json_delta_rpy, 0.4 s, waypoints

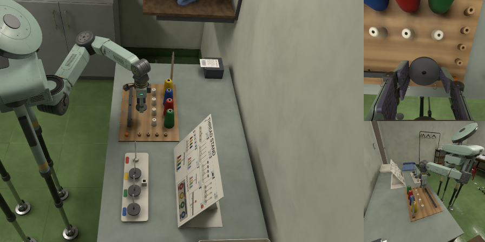R 631 -56 925, 1 1 -100, -31 -95 -1, 56. Base. Camera 230 -1210 2187, 33 58 -74, 91 -41 8

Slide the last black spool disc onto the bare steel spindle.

{"arm": {"position": {"x": -47.3, "y": -133.9, "z": 44.2}, "rotation": {"roll": -0.3, "pitch": 0.3, "yaw": -1.6}, "grip": 0.40}, "base": {"forward": -0.1, "left": 0.1, "turn_left": 0.0}}
